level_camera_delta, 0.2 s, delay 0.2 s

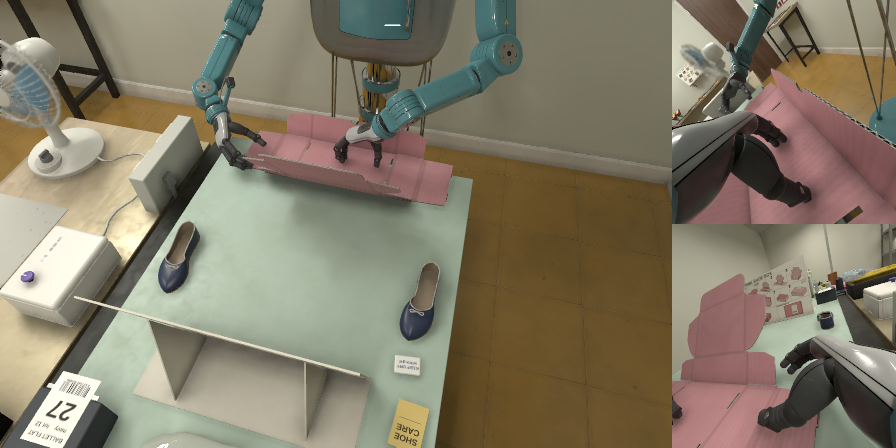R -234 811 907, 84 47 -27, -29 -3 -96, 68, tips 15 5 124, 21 88 125, 4 88 125. L 43 833 895, 0 100 1, 95 0 -30, 74, tips 16 -5 125, 21 -92 126, 4 -95 125. Base. Camera 850, -2 78 63, 100 3 0

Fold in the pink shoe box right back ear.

R495505477505501502501t500500500i500500500m500500500 L503510500500500499516t499512498i501496499m500498500 B500500500
